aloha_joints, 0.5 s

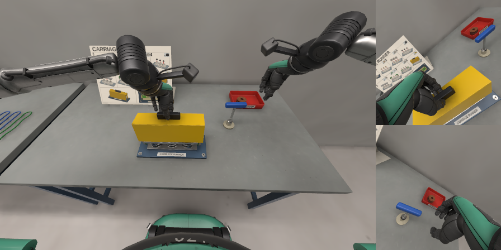R joints 105 70 -89 116 65 -75 58, 526 -267 1019, 0 1 -100, 99 -15 0, 30, tips 15 25 125, 20 70 126, 4 69 125, -13 70 121, -28 71 109. L joints 99 48 -85 125 66 -84 75, 447 77 986, -12 -3 -99, -99 6 12, 11, tips 16 -32 125, 21 -58 126, 4 -58 126, -13 -58 122, -28 -55 109. Torso joints 240. Base. Camera 139 2 1288, 65 2 -76, 2 -100 0
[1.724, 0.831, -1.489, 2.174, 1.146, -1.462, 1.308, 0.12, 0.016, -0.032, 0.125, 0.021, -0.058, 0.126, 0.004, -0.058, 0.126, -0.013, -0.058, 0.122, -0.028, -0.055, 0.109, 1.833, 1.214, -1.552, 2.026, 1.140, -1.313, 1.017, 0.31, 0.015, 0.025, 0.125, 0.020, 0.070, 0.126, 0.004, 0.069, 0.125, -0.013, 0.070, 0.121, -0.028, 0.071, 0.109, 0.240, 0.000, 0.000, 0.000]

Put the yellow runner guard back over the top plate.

[1.743, 0.861, -1.523, 2.261, 1.077, -1.454, 1.375, 0.00, 0.015, -0.049, 0.119, 0.020, -0.048, 0.122, 0.005, -0.054, 0.124, -0.012, -0.056, 0.121, -0.028, -0.055, 0.109, 1.837, 1.215, -1.550, 2.028, 1.143, -1.317, 1.017, 0.32, 0.015, 0.025, 0.125, 0.020, 0.070, 0.126, 0.004, 0.069, 0.125, -0.013, 0.070, 0.121, -0.028, 0.072, 0.109, 0.239, 0.000, 0.000, 0.000]
